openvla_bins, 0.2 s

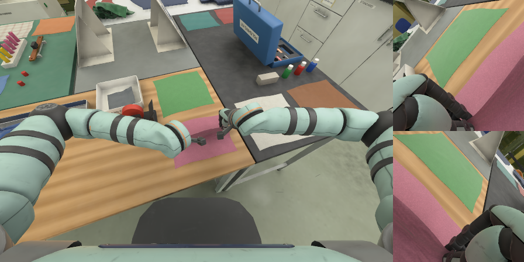R 103 -21 578, -1 50 87, -26 -84 48, 0, tips 13 32 105, 18 41 105, 4 40 105. L -73 25 552, -1 51 86, 26 83 -49, 0, tips 12 -31 105, 17 -43 106, 3 -41 106. Base. Head 0 52. Camera 1349, 0 -51 -86

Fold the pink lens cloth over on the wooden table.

127 123 123 128 128 128 0 128 128 128 128 128 128 128 128 128 127 123 124 128 128 128 0 128 128 128 128 128 128 128 128 128 128 128 128 128 128
